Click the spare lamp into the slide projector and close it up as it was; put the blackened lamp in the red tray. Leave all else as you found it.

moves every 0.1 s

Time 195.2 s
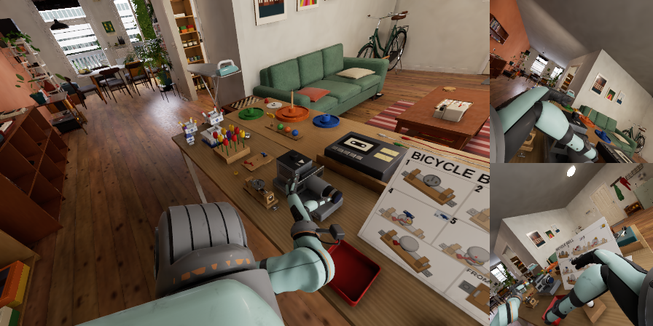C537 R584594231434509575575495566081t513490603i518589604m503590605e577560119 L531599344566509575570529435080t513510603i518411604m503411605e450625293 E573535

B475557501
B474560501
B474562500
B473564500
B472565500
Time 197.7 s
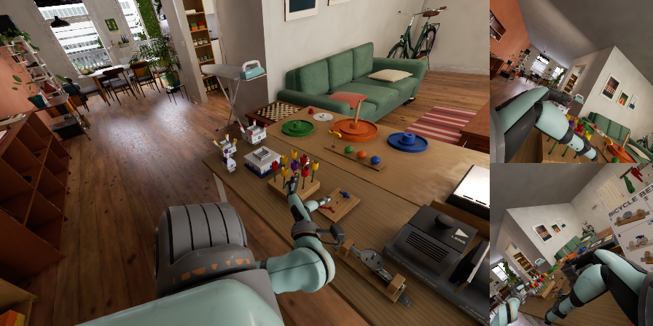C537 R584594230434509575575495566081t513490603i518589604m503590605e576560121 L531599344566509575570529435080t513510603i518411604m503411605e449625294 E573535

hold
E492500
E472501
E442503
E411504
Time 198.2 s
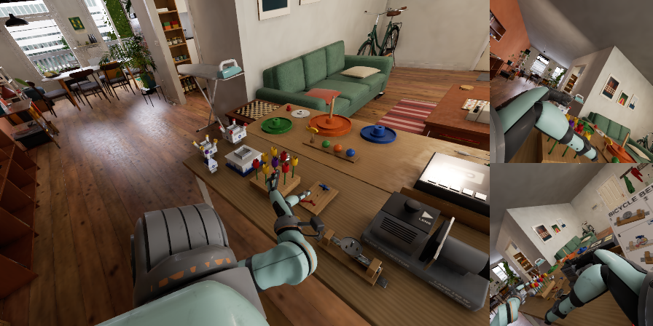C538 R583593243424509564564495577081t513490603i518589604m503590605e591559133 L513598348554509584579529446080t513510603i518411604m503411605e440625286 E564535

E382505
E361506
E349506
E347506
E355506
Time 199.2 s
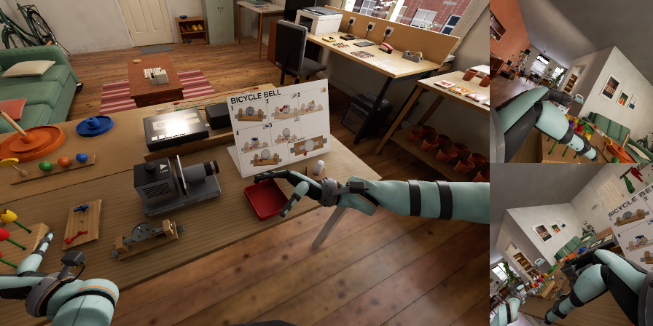C546 R514590311413509451451495587081t513490603i518589604m503590605e619556279 L392595282441509580578529555080t513510603i518411604m503411605e423622192 E495538

hold
hold
hold
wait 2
R487498505501501496500t500505501i500495501m500495500
R472498512503503492500t500510501i500490501m500489500
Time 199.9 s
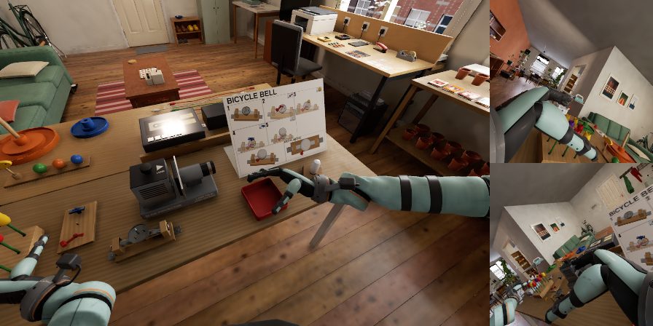C546 R511590312414511451450496587081t513490604i518588605m503589605e618556282 L391595281440509580578529556080t513510603i518411604m503411605e424622191 E494538

R461498517504504490500t500511501i500488501m500488500
R456498520504505488500t500513500i500488500m500488500
R453498521505505486500t500512500i500489500m500488500
R453498521505505486500t500508500i500495500m500492500
R452497521505505487500t500505500i500497500m500497500
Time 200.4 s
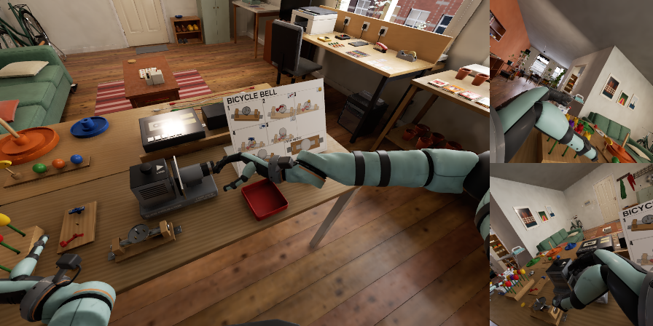C546 R488591323415534459456499590050t513508605i518571606m503571605e602557297 L391595281440509579578529556080t513510603i518411604m503411605e424622191 E494538

R452497521505505487500i500499500m500498500
R452498522505506486500t500502500m500499500
R452498522506506486500t500508499i500495499m500496499
R452498521506506486500t500502500i500497500m500497500
R452497521505505487500t500506500i500496500m500497500e437472512
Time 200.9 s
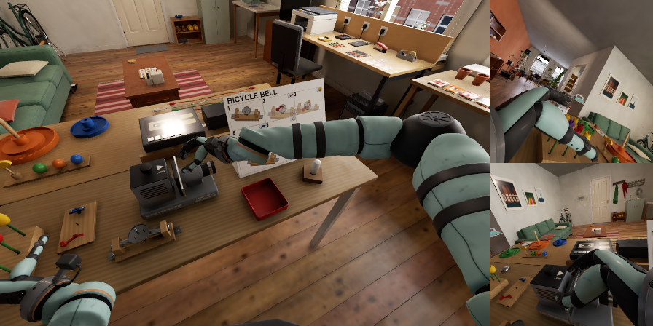C546 R459592337425560471465501594041t513514604i518567605m503567605e573550310 L391595281440509579578529556080t513510603i518411604m503411605e424622191 E494538

R453497521505505487500t500498500i500499500m500499500
R455498521505506487500
R462498517504505489500i500501500
R472497512504504492500i500501500
R486497507503502495500
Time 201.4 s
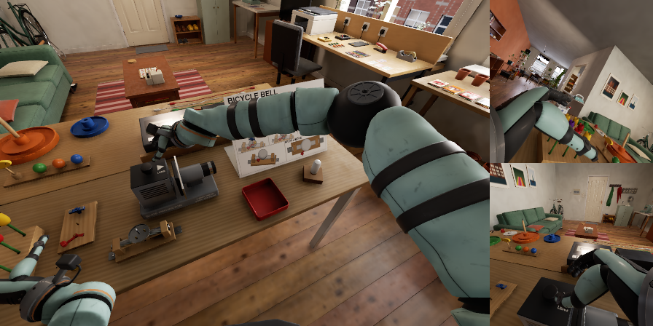C546 R439592346437575481472500596042t513512604i518567605m503566605e543538309 L391596281440509579578529556080t513510603i518411604m503411605e425622191 E494538

R497498503
hold
R501498499
hold
hold
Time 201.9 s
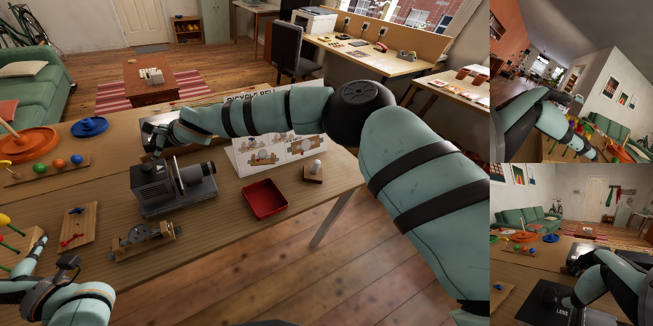C546 R439592347437576482472500596042t513512604i518567605m503566605e540537308 L391595281440509580578529556080t513510603i518411604m503411605e424622191 E494538

hold
hold
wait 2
R502498498
R502497498
R502497498
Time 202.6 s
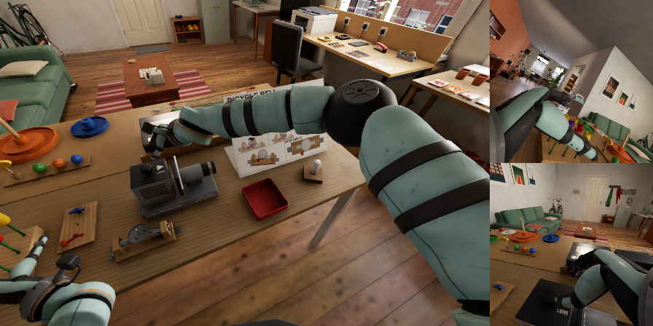C546 R439591346437576482472500596042t513512604i518567605m503566605e540537308 L391595281440509580578529556080t513510603i518411604m503411605e424622191 E494538

hold
hold
R496507497
R491516494
R488522492
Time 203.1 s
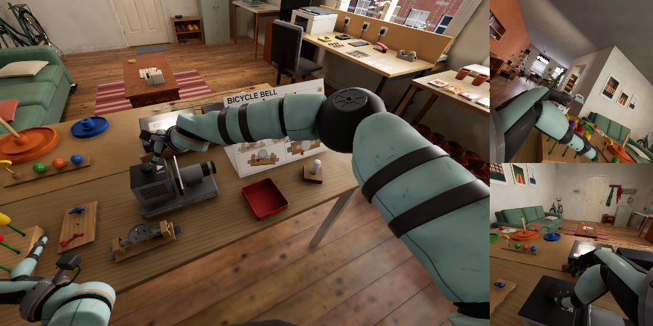C546 R436596345437576482472500596042t513512604i518567605m503566605e538540308 L391595281440509580578529555080t513510603i518411604m503411605e424622191 E494538

R487523492500501501500
R489521492
R491516493
R496508496
hold
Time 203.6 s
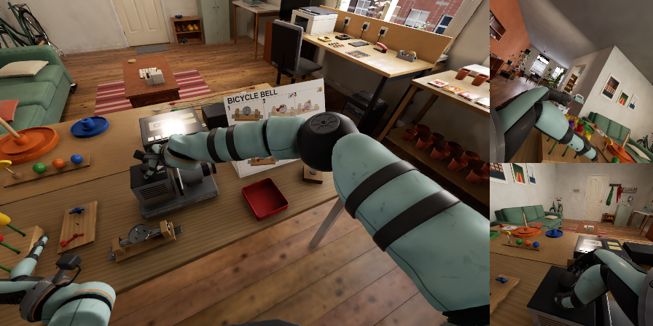C546 R431605342437575482473500596042t513512604i518567605m504566605e533549307 L391595281440509580578529556080t513510603i518411604m503411605e424622191 E494538

hold
R501499499t500503500i500497500m500498500
Rt500505500i500495500m500496500
hold
Rt500504500i500495500m500496500
Rt500504500i500495500m500496500
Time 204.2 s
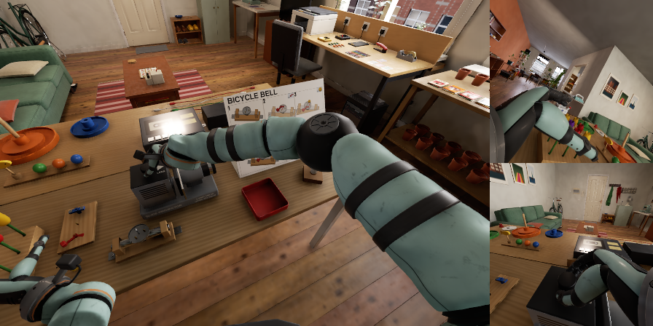C546 R431606342437575482473500596033t513517604i518561605m504564605e532549307 L391595281440509580578529556080t513510603i518411604m503411605e424622191 E494538

Ri500495500m500496500
Rt500503500i500495500m499496500
Rt500504500i500501500m499496500
Rt500499500i500501500m499496500
Rm500495500
Rm500495500
Rm500495500
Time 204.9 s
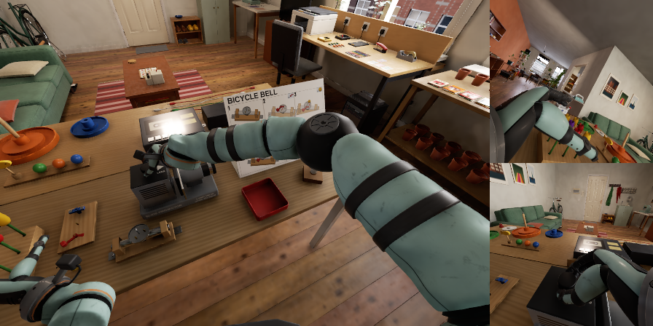C546 R431605342437575482473500596029t513518604i518560606m504559606e532549307 L391595281440509580578529555080t513510603i518411604m503411605e424622191 E494538

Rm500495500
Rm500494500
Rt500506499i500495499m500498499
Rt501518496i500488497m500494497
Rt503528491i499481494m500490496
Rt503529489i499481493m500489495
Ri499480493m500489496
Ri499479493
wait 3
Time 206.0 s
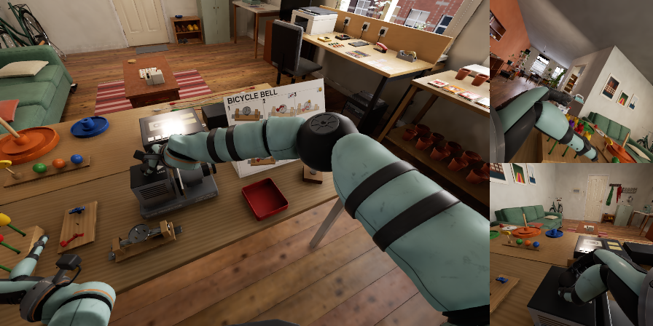C546 R431605342437575482473500596023t513522604i517558605m503557605e532549307 L391595281440509580578529556080t513510603i518411604m503411605e424622191 E494538

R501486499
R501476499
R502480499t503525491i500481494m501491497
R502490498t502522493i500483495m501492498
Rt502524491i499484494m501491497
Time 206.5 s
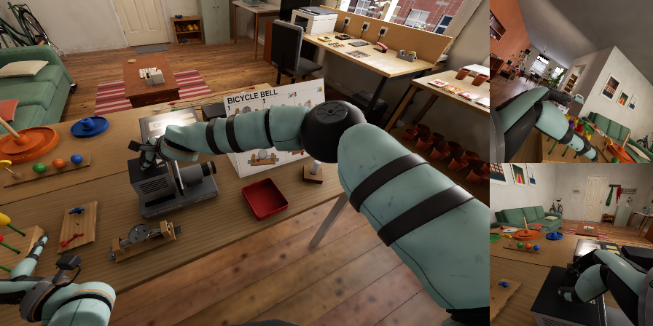C546 R431599342437575482473500596020t513523604i518554605m503556605e533544307 L391595281440509580578529556080t513510603i518411604m503411605e424622191 E494538

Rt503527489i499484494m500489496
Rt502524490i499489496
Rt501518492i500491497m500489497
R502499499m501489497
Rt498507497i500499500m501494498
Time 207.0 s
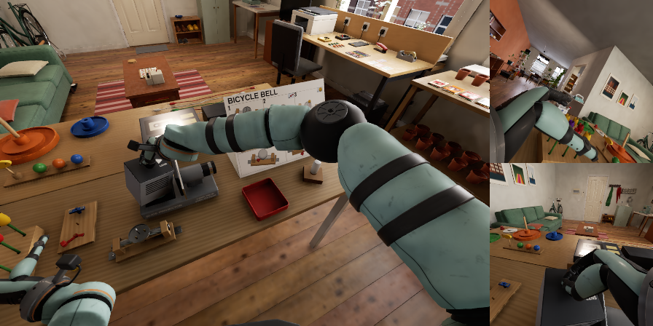C546 R431599342437575482473500596001t517535601i518544602m502554605e533544307 L392595281440509580578529556080t513510603i518411604m503411605e425622191 E494538

Rt497489503i500512503m501506500
Rt496477504i500521503m500513500
Rt496475504i501520503m501514501
Rt497480502i500513501m501514501
Rt499492500
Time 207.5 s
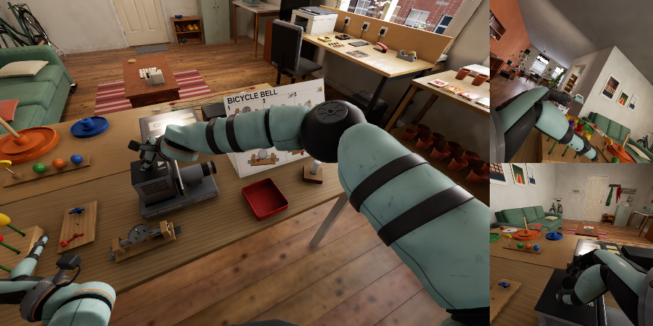C546 R431599342437575482473500596040t513513605i519565606m504567606e533544307 L391595281440509580578529555080t513510603i518411604m503411605e424622191 E494538

Rt500498500m500502500
R501498499t500501500m500498500
hold
hold
hold
R505503503498503502500
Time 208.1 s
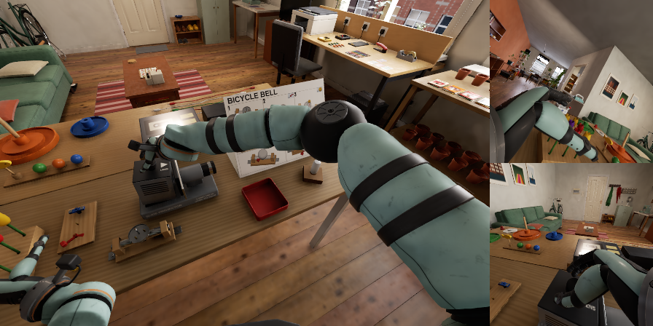C546 R431599342437575482473500596042t513512605i518566605m504567606e533544307 L391595281440509580578529555080t513510603i518411604m503411605e424622191 E494538

R508508507496506504500
R508512507496505504500
R505512504498503503500
R503507501
R501501499500501500500
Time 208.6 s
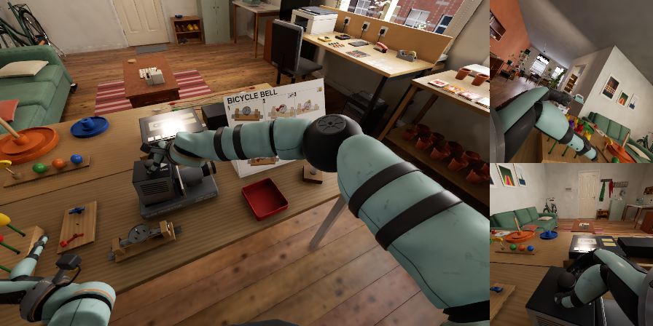C546 R433604345431571483480504598042t513512605i518566605m504567605e535550308 L391595281440509580578529555080t513510603i518411604m503411605e424622191 E494538

R501500498m499500500
Rt500503500i500497500m499497500
Rt500505500i500495500m499495500
Ri500495500
Rt500505500i500495500m499495500
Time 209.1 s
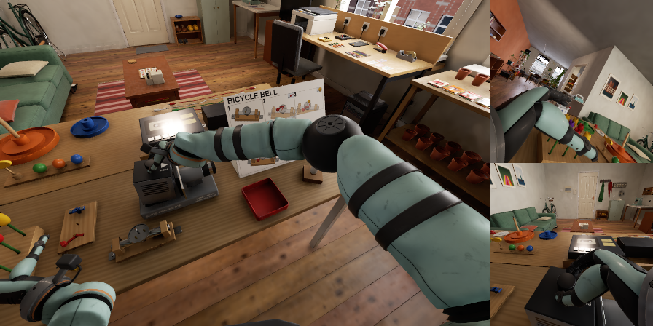C546 R433604346431571484480503598037t513515605i518563605m504566605e535550308 L391595281440509580578529555080t513510603i518411604m503411605e424622191 E494538

Rt500499500i500495500m499495500
Ri500495500m499495500
Ri500494500m499495500
Ri500494500m499494500
Ri500494500
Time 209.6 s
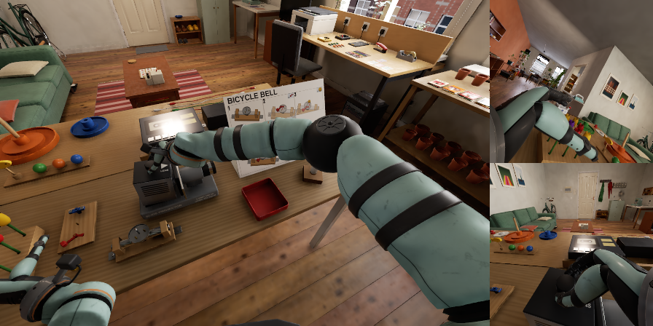C546 R433604346431571484480503598033t512513605i518554606m504563606e535550308 L391595281440509580578529555080t513510603i518411604m503411605e424622191 E494538

Ri500494500m499494500
Ri500499500m499493500
Rm499493499
Rm499492499
Rm499492499
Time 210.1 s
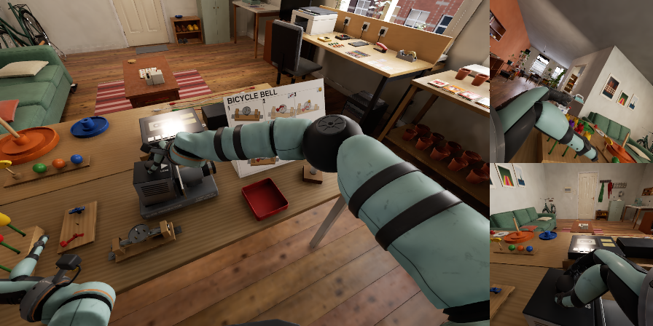C546 R433604346431571484480503598031t512512605i518553606m504558606e535550308 L391595281440509580578529556080t513510603i518411604m503411605e424622191 E494538

Rm500493499
Rm500493499
Rm500493499
hold
Rm499494500
Rm499494500
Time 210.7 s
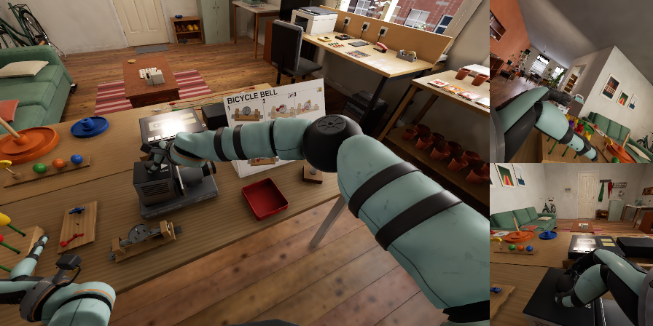C546 R434604346431571484480503598028t512512605i518553606m504553606e535550308 L391595281440509580578529556080t513510603i518411604m503411605e424622191 E494538

Rm500494499
Rm500493499
Rt501507499i499497499m500497498
Rt501512498i499494498m500496498
Rt502516497i499492497m500495497
Rt502517498i500492498m500494498
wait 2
R499493497501498499500i499492497
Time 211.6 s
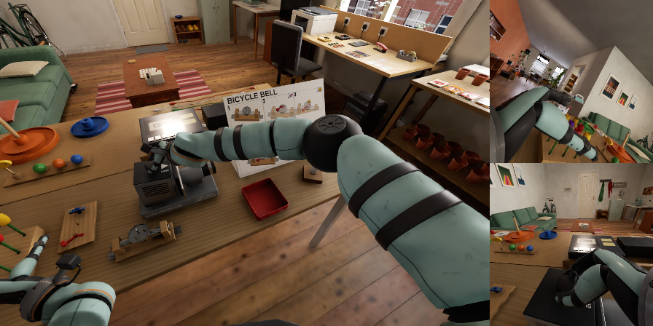C546 R434604346431571484480504598025t512514605i518551606m504550606e535550308 L391595281440509580578529556080t513510603i518411604m503411605e424622191 E494538

R498488495502497498500
R497486494502497498500
R498486493502496498500
R499487493502496498500
R500489495502497498500
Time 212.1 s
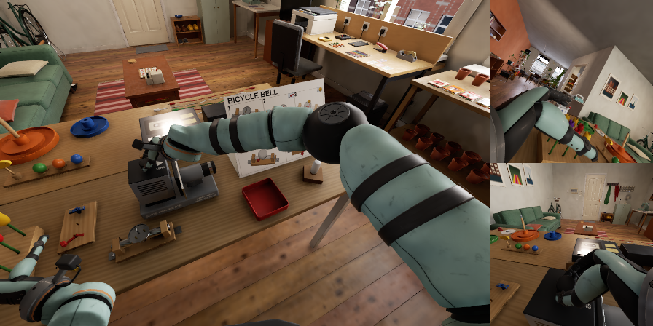C546 R432599343435574482474501597024t512514605i517551605m503550606e534544307 L391595281440509580578529556080t513510603i518411604m503411605e424622191 E494538

R500493496502498498500
hold
hold
hold
hold
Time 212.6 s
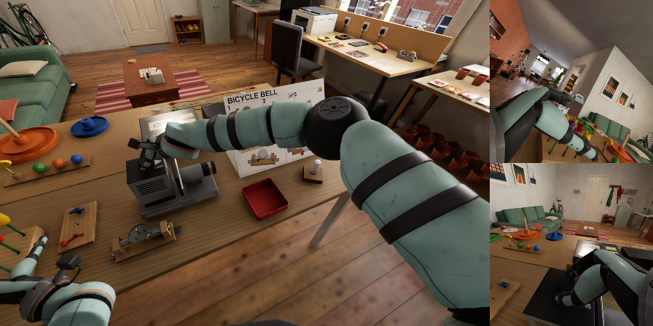C546 R432598342437576482472500596024t512514605i517551605m503550606e534543307 L391595281440509580578529555080t513510603i518411604m503411605e424622190 E494538

R500486501499500500500t501514497
R499473503498500499500
R499461502
R501452500499500500500
R506450497499499500500
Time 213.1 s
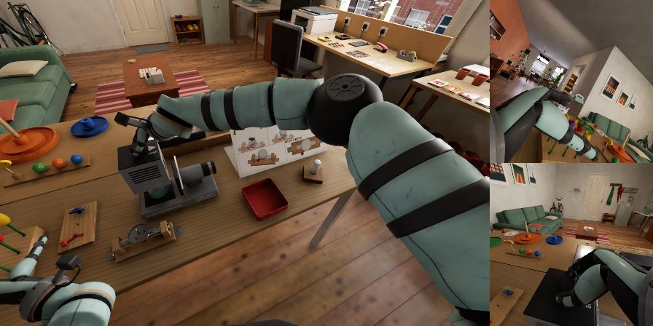C546 R431583344438576480472502596024t512514604i517551605m503550606e534533305 L391595281440509580578529556080t513510603i518411604m503411605e425622190 E494538

R512453494500498500500
R522464489500496500500
R532478485500493500500m500495498
R540493482500491500500t501514498
R544506479500491500500
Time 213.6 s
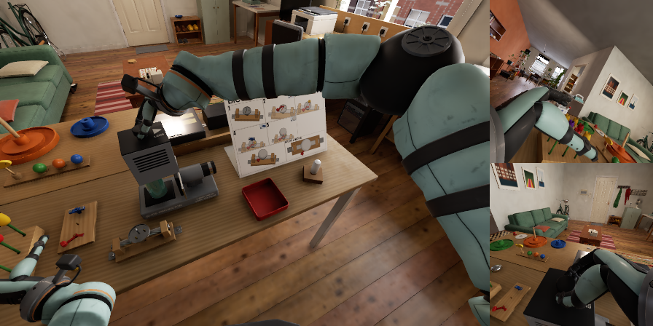C546 R444568338440576475463502593024t511514604i517551605m503550606e550522306 L391595281440509580578529555080t513510603i518411604m503411605e424622191 E494538

R545513478499491500500e546501503
R544517478499490500500e544504500
R542523479500491500500
R538529480500492500500
R532536483499493499500
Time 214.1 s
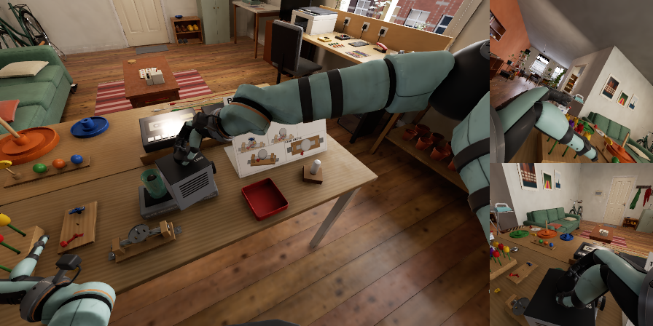C546 R466579327444576466449501586025t511514604i517551605m503550606e572525306 L391595281440509580578529555080t513510603i518411604m503411605e424622191 E494538

R525542487499494499500
R517547490499496500500
R511549493500497500500
R505547495
R502544497
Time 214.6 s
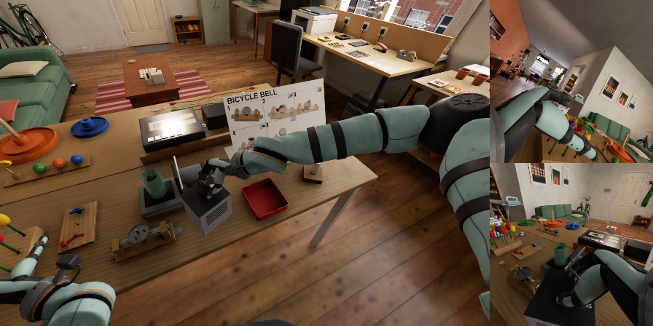C546 R475605323447576462443502582025t511514604i517551605m503550606e579544308 L391595281440509580578529555080t513510603i518411604m503411605e424622191 E494538

R501534499
R501524498t502510499i500494499m501497499
R500512498t501503500i500498500m500499500
R500502499t500499500i500501500m500501500
hold
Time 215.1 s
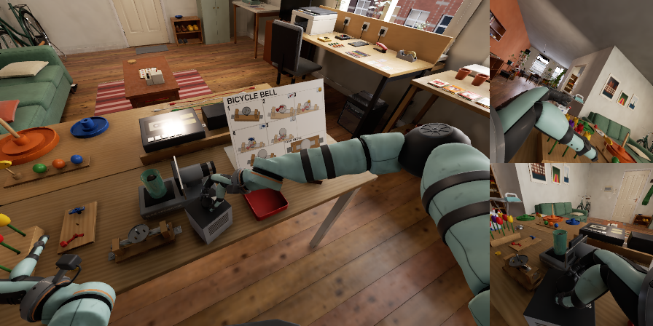C546 R475616323447576462443502582026t511513605i518552606m503550606e578554308 L391595281440509580578529556080t513510603i518411604m503411605e424622191 E494538

Rt500498500i500502500m500503500
Rt500498499i500502499m500504500
Rt500495499i500507499m500509500
Rt501492500i500515500m500521500
Rt501490500i500518500m500524499
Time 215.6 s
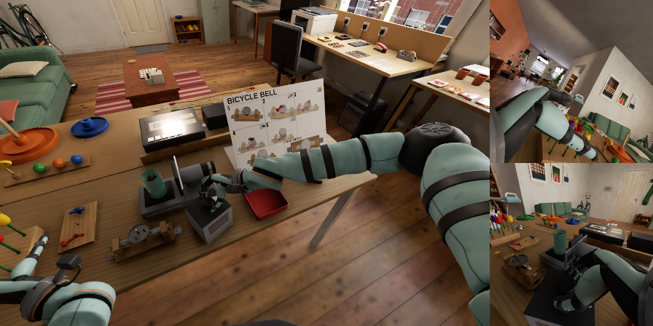C546 R475616323447576462443502582043t511506604i518562605m503562605e578554308 L391595281440509580578529556080t513510603i518411604m503411605e424622191 E494538

Rt501494501m501526498
Rt501499500i500507500m501519497
Rt501503500
Rt501504500m500496501
Rt500503500m499490503
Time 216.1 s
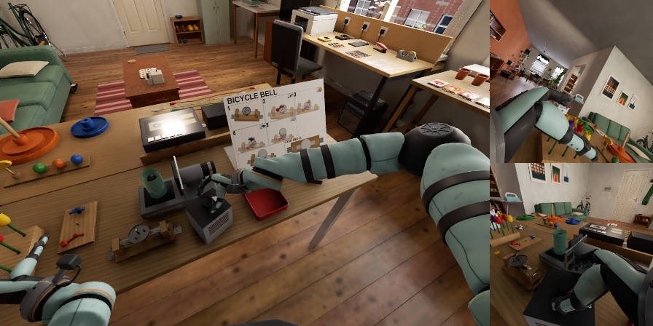C546 R475616323447576462443502582061t513504604i518573605m504583603e578554308 L391595281440509580578529555080t513510603i518411604m503411605e424622191 E494538

hold
Rm500494501
Rm500496500
Rm500496500
hold
Rm499497500
hold
R500497498t500497500i500503500m499501500
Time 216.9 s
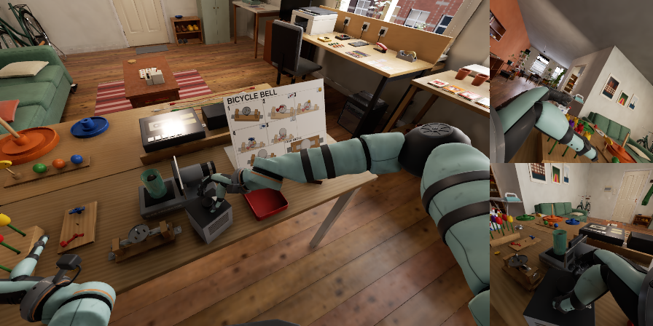C546 R475616323447576462443502582054t513506604i518573605m504572605e578554308 L391595281440509580578529556080t513510603i518411604m503411605e424622191 E494538

R500487499t500495500i500505500m499504500
R499474500500501500500m500505500
R492467503500502500500
R484467509500504501500m501502500
R473479516500507501500
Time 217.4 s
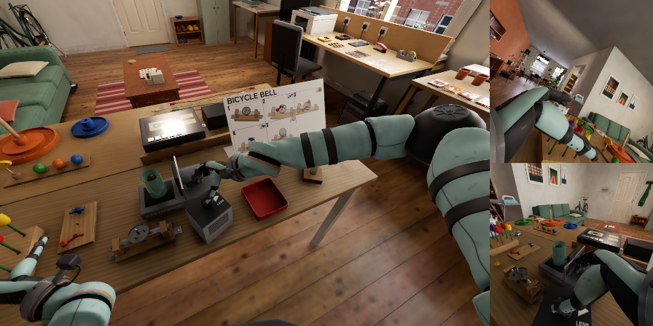C546 R471604325446576464446502584063t512501604i518577605m503577605e576546309 L391595281440509580578529556080t513510603i518411604m503411605e424622191 E494538

R464492521500510501500
R461499523500511502500
R461502524501511502500e461515503
R461503524501511502500
R462502522501510502500
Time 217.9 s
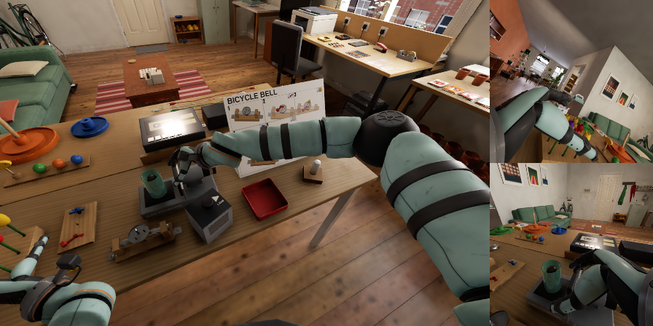C546 R450603338438574474463501593064t512501604i518578605m504577605e556552311 L391596281440509580578529556080t513510603i518411604m503411605e424622191 E494538

R470502518501509502500
R479501513501507502500
R489500507501504501500
R497499502
hold
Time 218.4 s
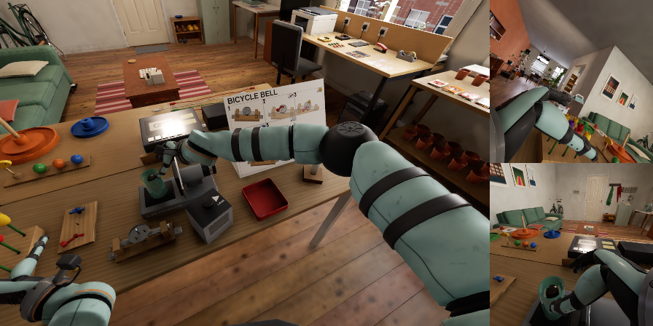C546 R440604345435573481472500596064t512501604i518578605m504577605e544555310 L391596281440509580578529556080t513510603i518411604m503411605e424622191 E494538

R501499499
hold
hold
hold
R496507498
R490515497
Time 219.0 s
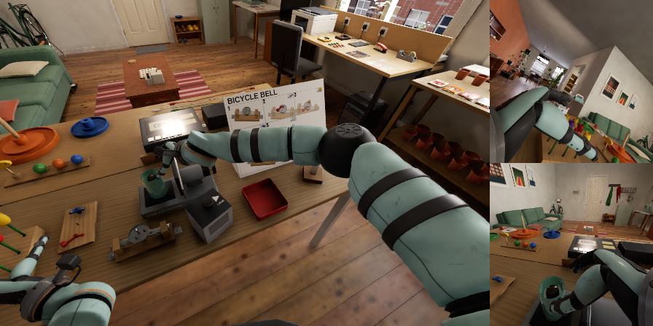C546 R439606345435573481472500596064t512501604i518578605m504577605e543556309 L391596281440509580578529556080t513510603i518411604m503411605e424622191 E494538

R487520496
R486521495
R487520496
R490515497500501500500
R495508497
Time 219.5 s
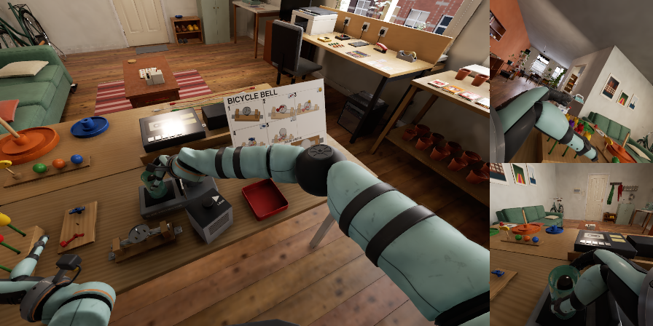C546 R432616343435573481472500596064t512501604i518578605m504577605e534565305 L391596281440509580578529556080t513510603i518411604m503411605e424622191 E494538

hold
hold
Rt500503500i500498500m500497500
Rt500505500i500496500m500495500
Ri500496500
Rt500505500i500495500m500495500
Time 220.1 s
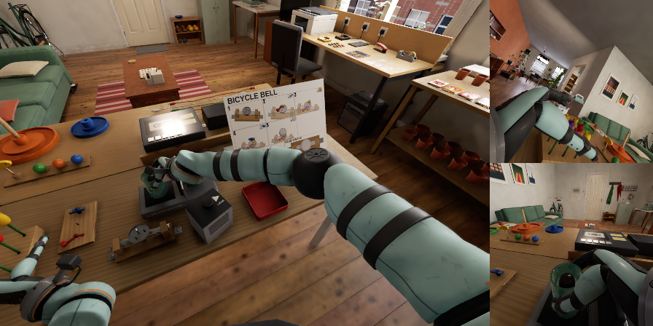C546 R431618343435573481473500596057t513505604i518574605m504573605e533565305 L391596281440509580578529556080t513510603i518411604m503411605e424622191 E494538

Rt500505500i500495500m500495500
Ri500495500m500495500
Rt500501500i500495500m499500500
Ri500499500m499500500
Rt500508500i500497500m500498500
Rt501515499i500493499m500495499
Rt501518498i500490499m500494499
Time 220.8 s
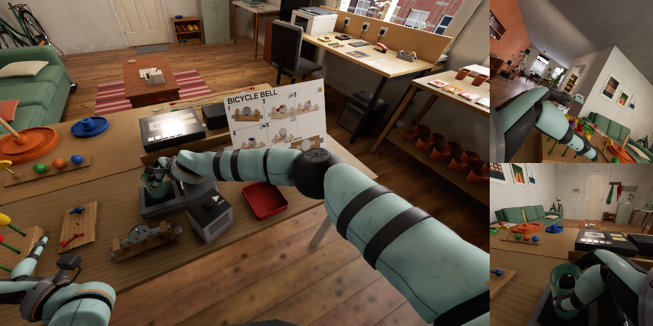C546 R431618343435573481473500596049t513508605i518570605m503570605e534565305 L391596281440509580578529556080t513510603i518411604m503411605e424622191 E494538

hold
Rt501517498i500489499m500493499
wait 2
R501483499m501493499
R501466499
R501454499
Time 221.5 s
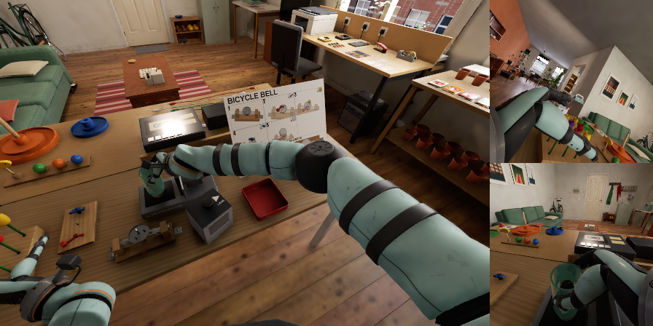C546 R431611343435573481473500596048t513509605i518569605m503570605e535561306 L391596281440509580578529556080t513510603i518411604m503411605e424622191 E494538

R502446499
R506444498
R512447497
R526457496
R540469495
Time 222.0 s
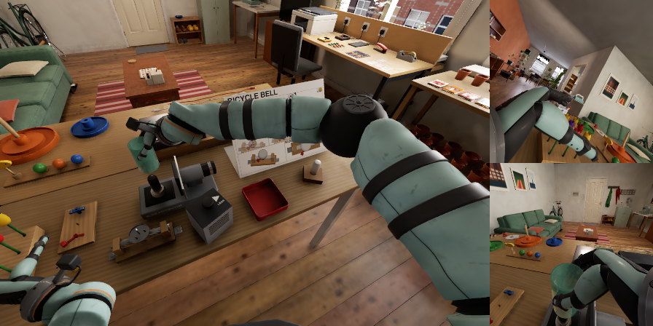C546 R437584342435573482473500596048t513509605i518569605m504570605e544542309 L391596281440509580578529555080t513510603i518411604m503411605e425622191 E494538

R550483495
R554494497
R555500502
R554503508
R552503516
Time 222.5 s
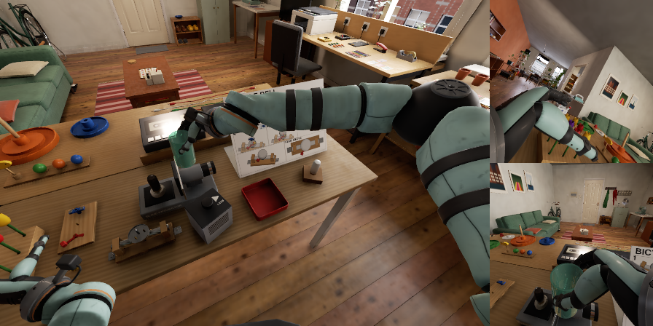C546 R464581343434573482473500596048t513509605i518569605m504570605e570538309 L391596281440509580578529555080t513510603i518411604m503411605e424622191 E494538

R549504522
R546509526
R542517526
R531531520
R520543513
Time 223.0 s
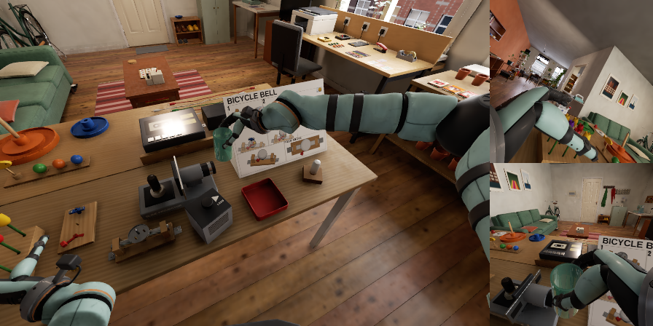C546 R487590356434573481473500596048t513509605i518569605m504570605e585542306 L391595281440509580578529555080t513510603i518411604m503411605e424622191 E494538

R510549506
R503552501
R500553498
R500551498
R501541499
